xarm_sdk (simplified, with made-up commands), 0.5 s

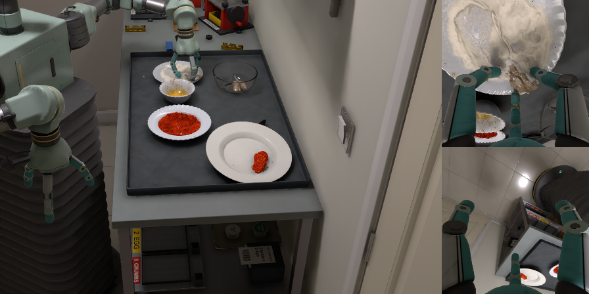R 416 -320 230, 0 0 -100, -50 86 0, 142, tips 0 -82 147, 71 41 147, -71 41 147. L 225 630 33, 11 -6 -99, 17 99 -4, 57, tips 0 37 147, 32 -18 147, -32 -18 147. Base. Camera 1189 -1066 1108, -35 73 -59, 89 46 3
right.set_servo_cartesian([415.9, -319.6, 229.7, 179.9, 0.0, -149.7])
right.set_gripper_position(850)
right.move_thumb(0.0, -82.1, 146.6)
right.move_index(70.7, 40.8, 146.7)
right.move_middle(-70.7, 40.8, 146.7)
left.set_servo_cartesian([224.7, 629.7, 33.4, -177.7, 7.0, 170.7])
left.set_gripper_position(342)
left.move_thumb(0.0, 36.6, 146.7)
left.move_index(31.7, -18.4, 146.9)
left.move_middle(-31.7, -18.1, 146.9)
base.move(0.0, 0.0, 0.0)

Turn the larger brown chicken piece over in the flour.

right.set_servo_cartesian([416.4, -320.2, 229.3, 179.8, 0.0, -149.7])
right.move_thumb(0.0, -82.6, 146.6)
left.set_servo_cartesian([224.9, 630.9, 25.0, -177.8, 7.1, 170.6])
left.set_gripper_position(225)
left.move_thumb(0.0, 26.6, 146.7)
left.move_index(22.2, -12.9, 146.9)
left.move_middle(-24.0, -14.1, 146.4)
base.move(0.1, -0.2, 0.0)
